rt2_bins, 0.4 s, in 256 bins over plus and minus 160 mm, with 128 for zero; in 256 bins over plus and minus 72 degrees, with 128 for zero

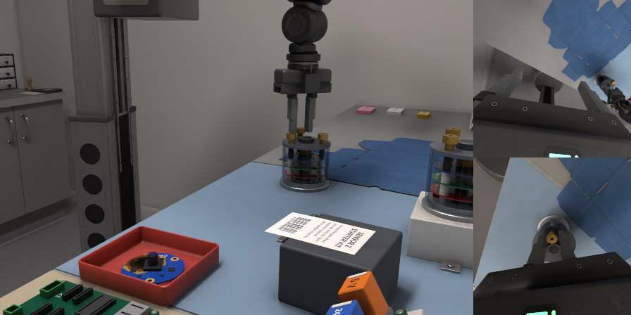R 476 -303 939, 0 0 -100, 87 49 0, 26. L 626 90 1248, 0 0 -100, 0 -100 0, 110. Base. Camera 515 -1281 1130, -17 95 -26, 98 18 1

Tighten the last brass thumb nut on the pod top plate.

0 128 128 128 128 128 143 195 128 128 128 128 128 128 0 128 128 128
